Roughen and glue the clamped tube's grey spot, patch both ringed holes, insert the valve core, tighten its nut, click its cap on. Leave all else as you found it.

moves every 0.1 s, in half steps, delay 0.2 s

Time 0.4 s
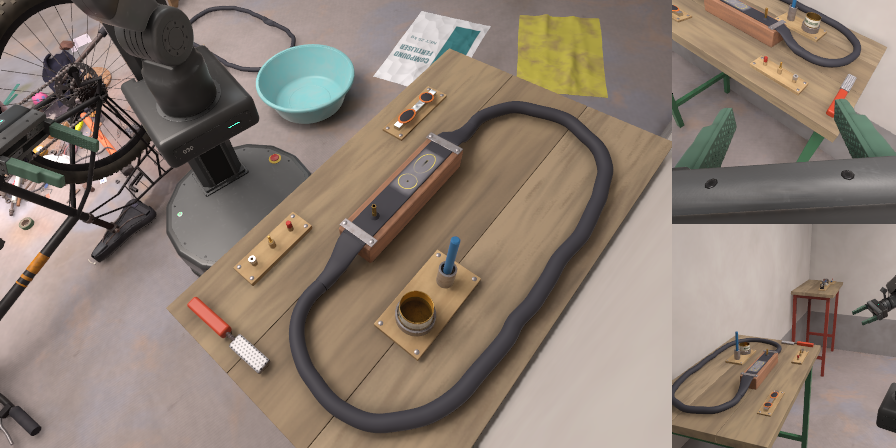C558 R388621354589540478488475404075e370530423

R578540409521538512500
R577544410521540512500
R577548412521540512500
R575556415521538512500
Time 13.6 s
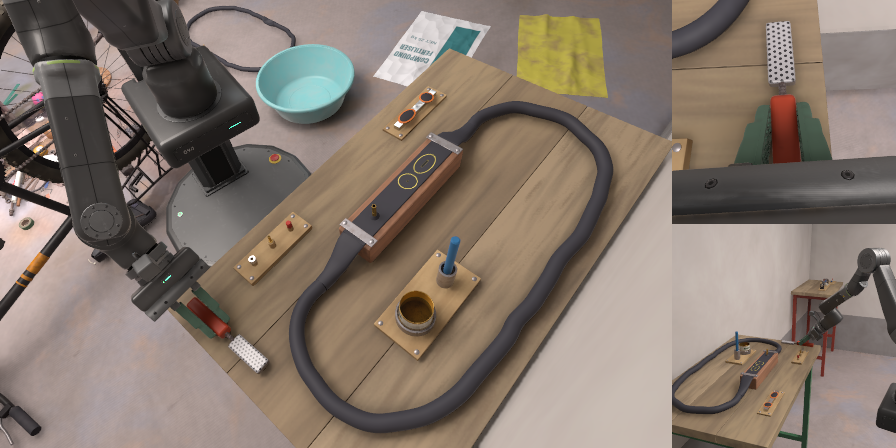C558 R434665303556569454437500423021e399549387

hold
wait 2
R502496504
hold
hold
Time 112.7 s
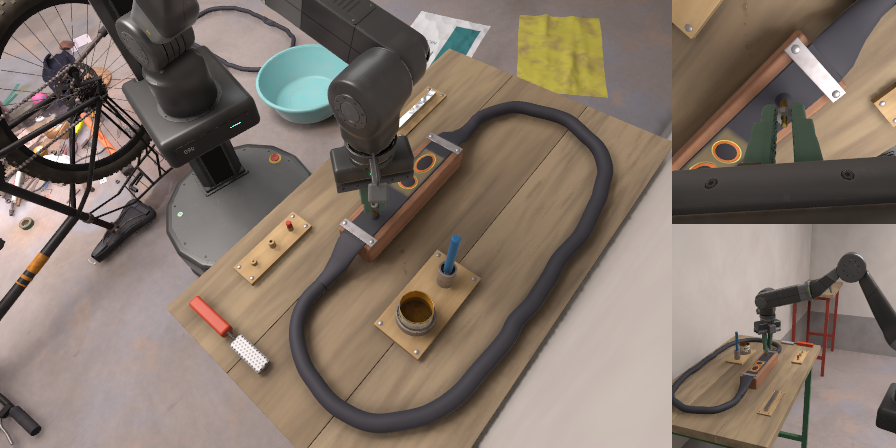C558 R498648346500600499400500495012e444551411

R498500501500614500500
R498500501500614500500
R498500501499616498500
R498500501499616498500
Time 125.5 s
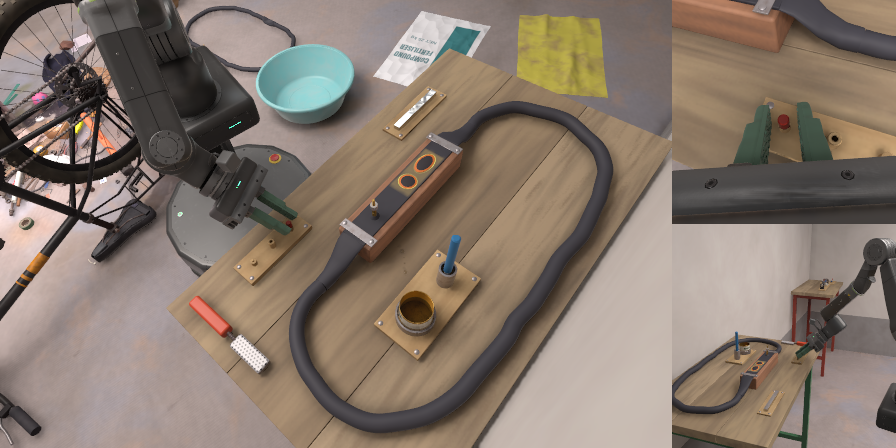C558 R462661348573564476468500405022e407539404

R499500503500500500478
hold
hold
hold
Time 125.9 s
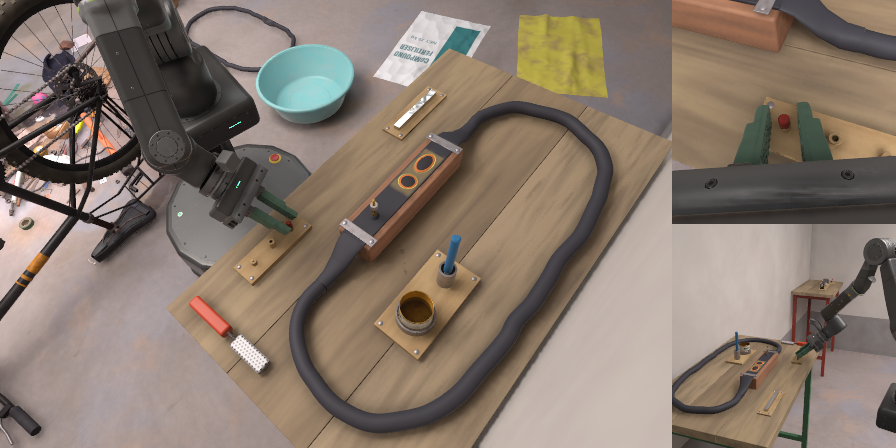C558 R462661348573564476468500405022e406539404

hold
hold
R500494500
R500478500
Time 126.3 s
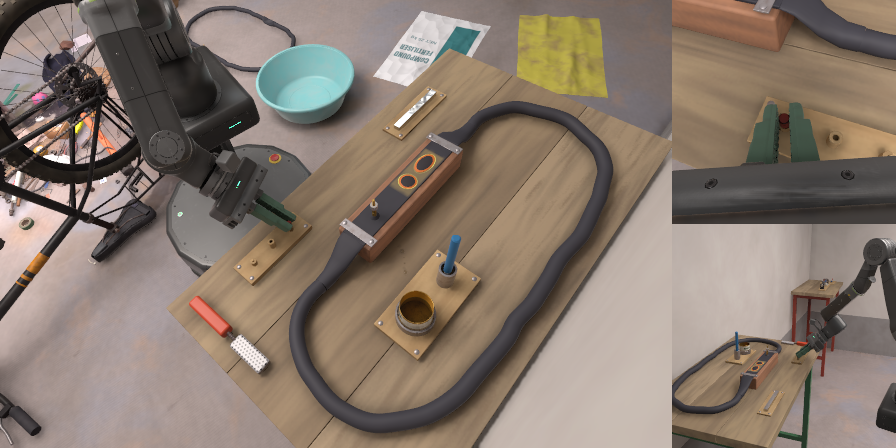C558 R462661348573564476468500405009e406539404

R501458502
R509436505
R525420506
R553416508
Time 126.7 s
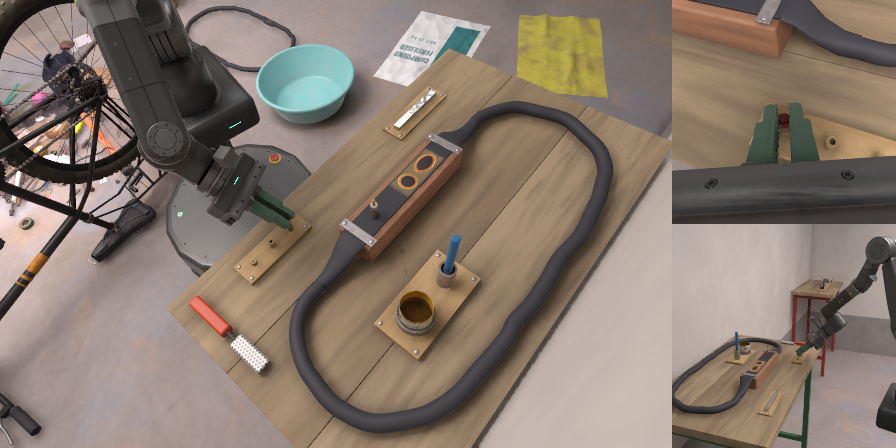C558 R462656348573564476468500405009e406537408

R579424508
R599446508
R602468504
R580492500
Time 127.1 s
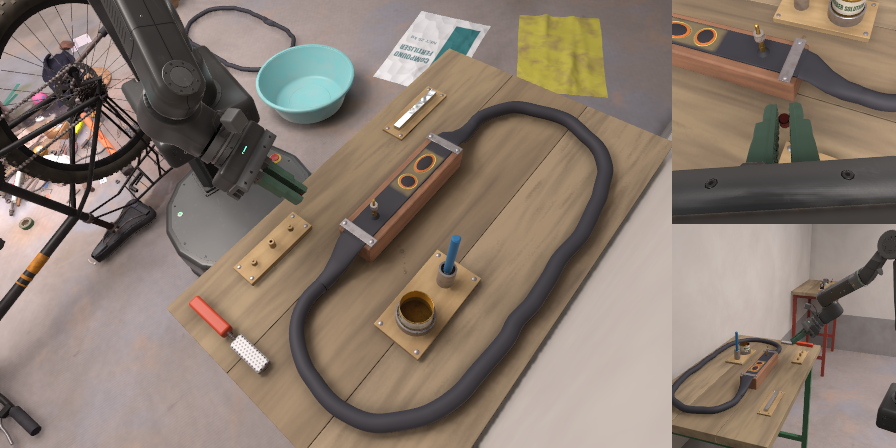C558 R472640349573564476468500405009e406531421

R551508495
R523508498
hold
hold
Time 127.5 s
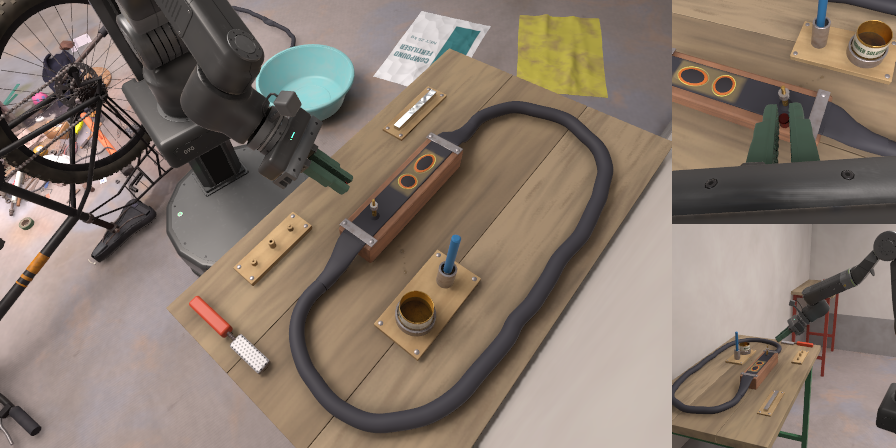C558 R490637349573564476468500405009e413532421

hold
hold
hold
R519498493
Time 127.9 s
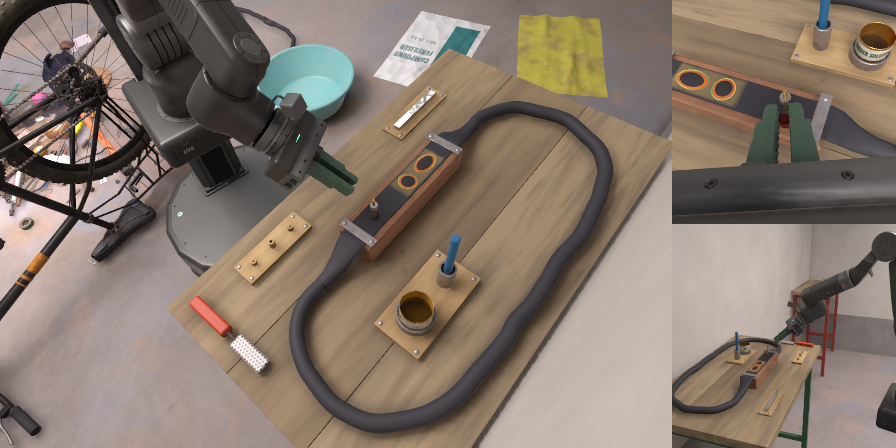C558 R491637349573564476468500405009e414533421

R538498486
R542500486
R532502489
R519506493
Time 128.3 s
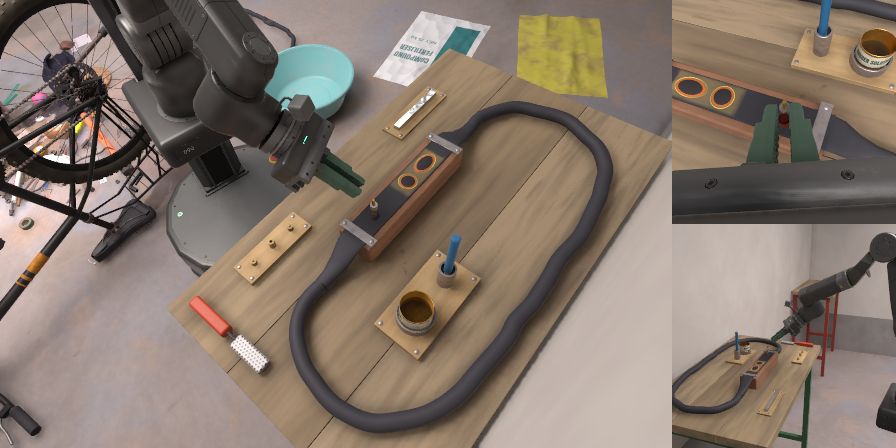C558 R495637347573564476468500405009e416534419

R508508498
R501506502
hold
hold
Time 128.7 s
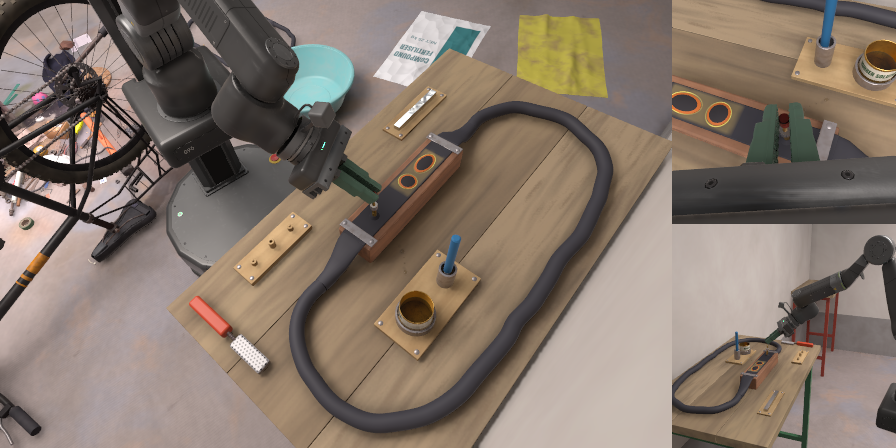C558 R500639345573564476468500405009e420536417

hold
R499500503
R499504503
R499508503
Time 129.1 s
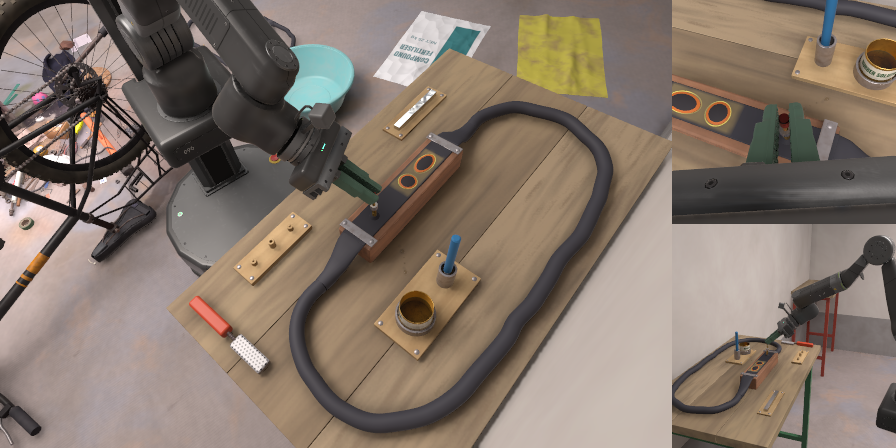C558 R500639346573564476468500405009e420536417

R498512501
R498514501
R501516502
R501514502
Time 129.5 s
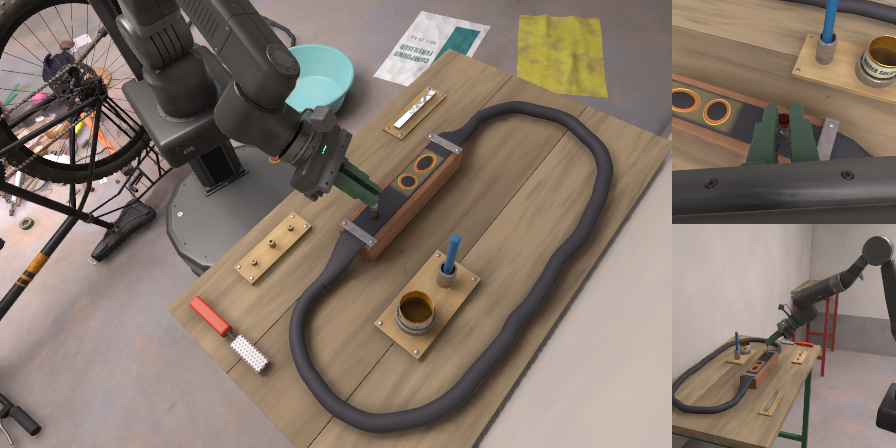C558 R500641346573564476468500405009e421537416

R501516502
R503520501
R503524501
R503526501
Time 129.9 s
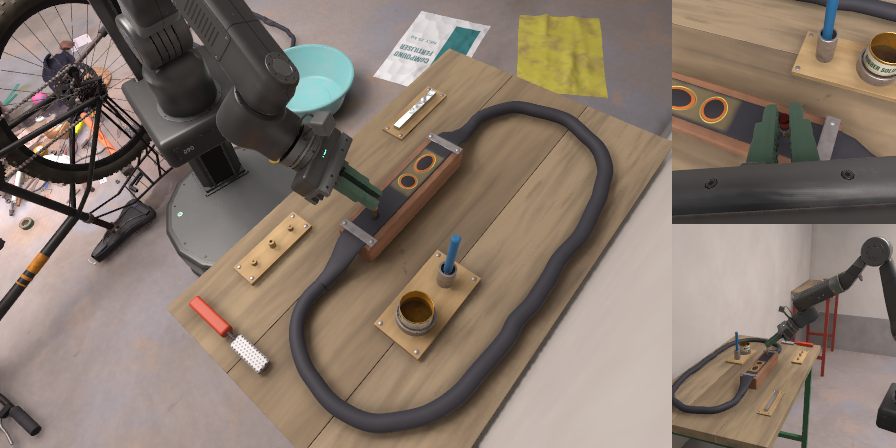C558 R500643346573563475468500405009e421537415

R503524501
R501512502
R499502503
hold
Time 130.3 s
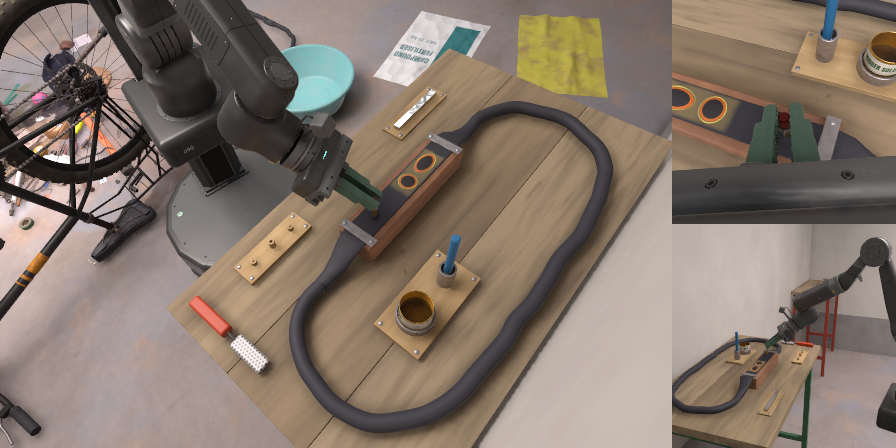C558 R500644346574563475468500405009e422538414

hold
R498498501500500500500
hold
hold
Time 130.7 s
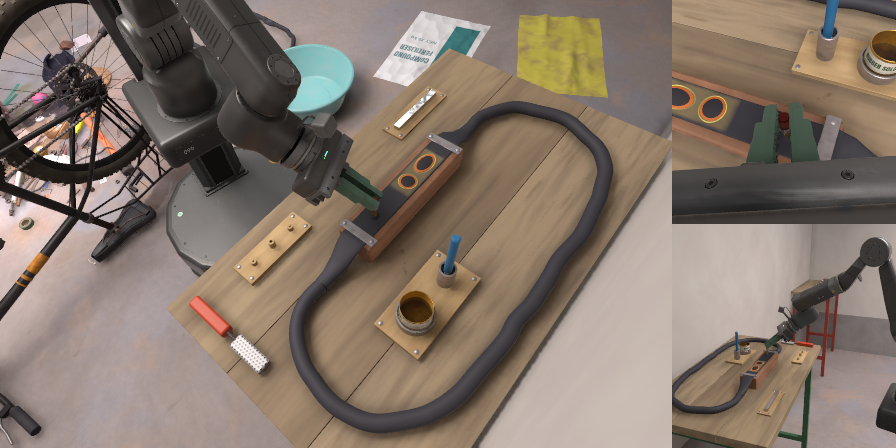C558 R500644346573564476468500405009e421538415

hold
R498498501500500500531
hold
hold
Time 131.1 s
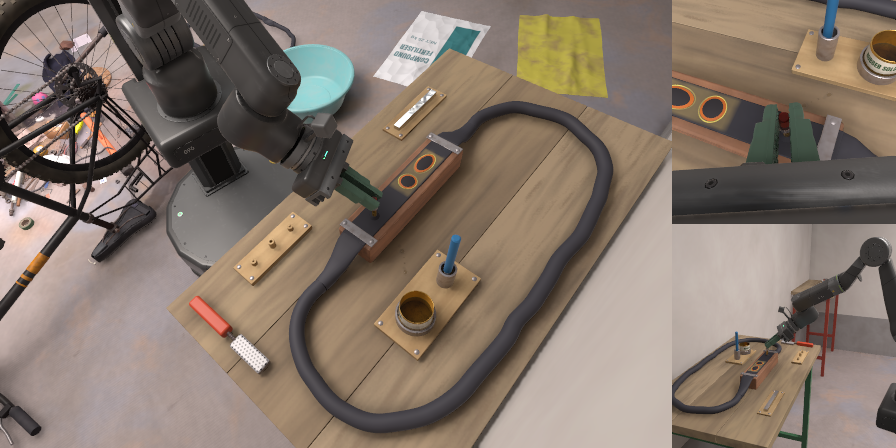C558 R500644346573564476468500405009e421538415

hold
hold
hold
R499498503
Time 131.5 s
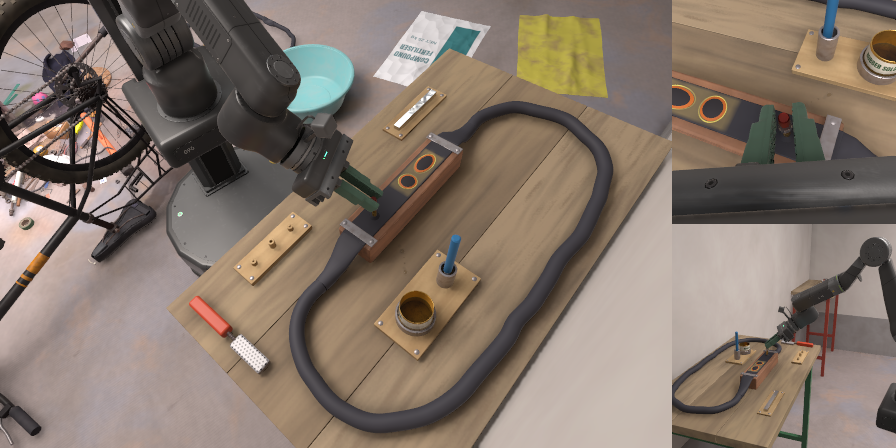C558 R500644346573564476468500405025e421538415

R497486504
R495472503501500502500
R489454505
R484442508
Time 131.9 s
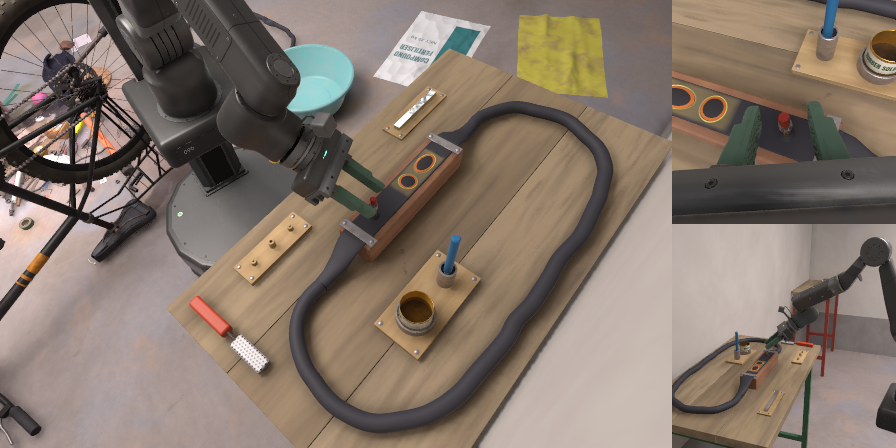C558 R500643346573564476468500405040e421537415

R472428511
R460418513
R451416517
R444420518
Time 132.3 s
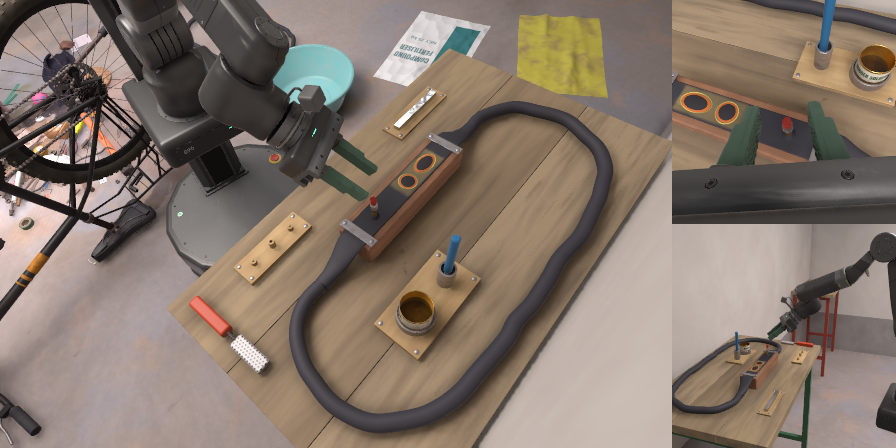C558 R496631347573565476468500405040e415532423

R446434517
R454448515
R474468510
R491488504
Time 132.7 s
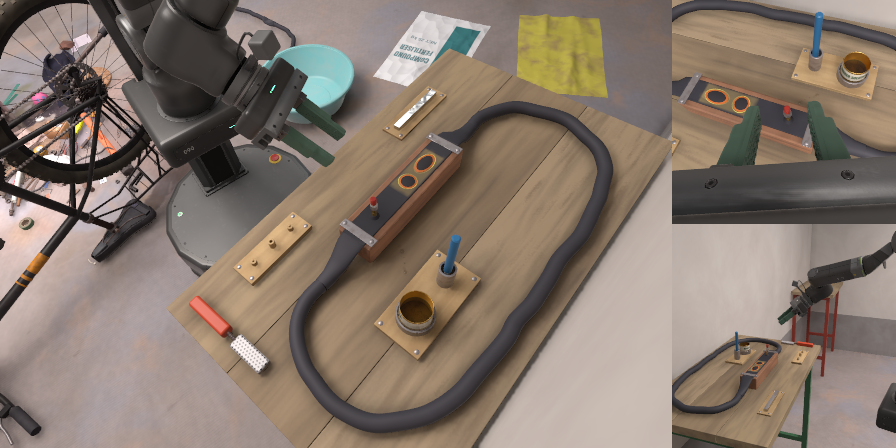C558 R485614350573564476468500405040e403527434

hold
hold
hold
hold
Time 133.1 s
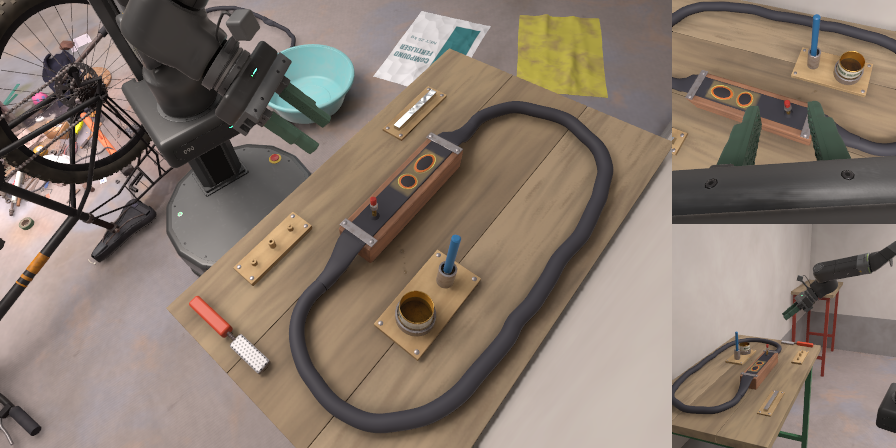C558 R482610352572565476468500405040e400526438

hold
hold
hold
hold
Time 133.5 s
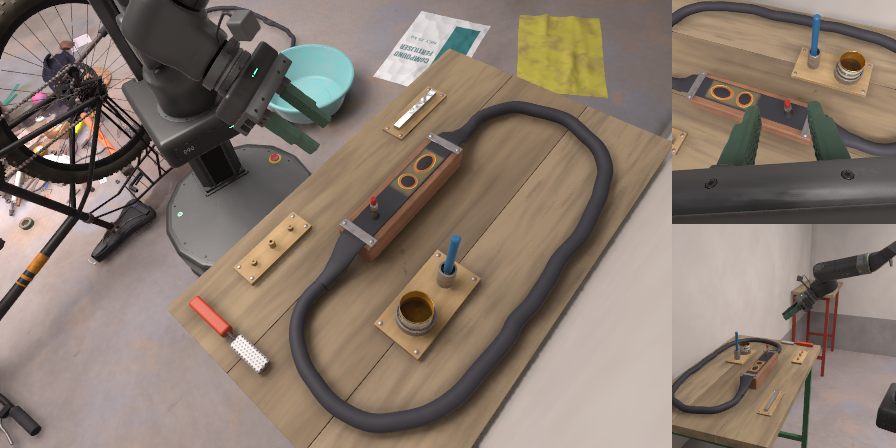C558 R482610352572565476468500405040e401526438

hold
R498498501
hold
hold
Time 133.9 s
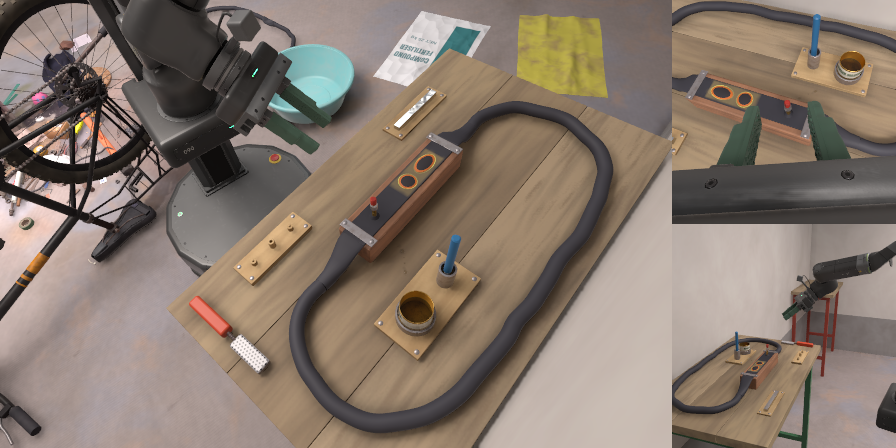C558 R482610352572565476468500405040e401526438

hold
hold
hold
hold
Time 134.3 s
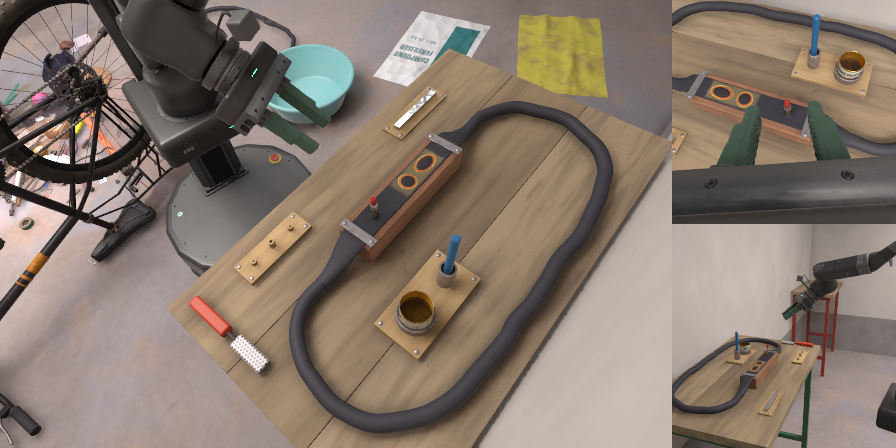C558 R482610352572565476468500405040e400526438

hold
hold
hold
hold
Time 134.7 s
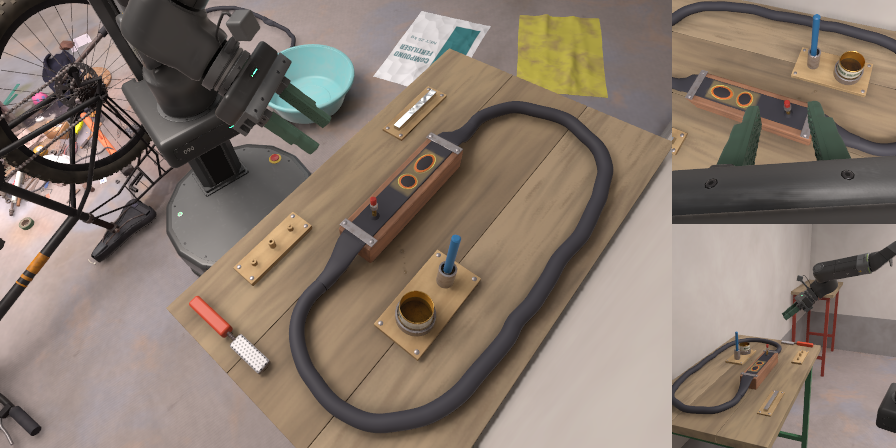C558 R482610352572565476468500405040e400526438

done
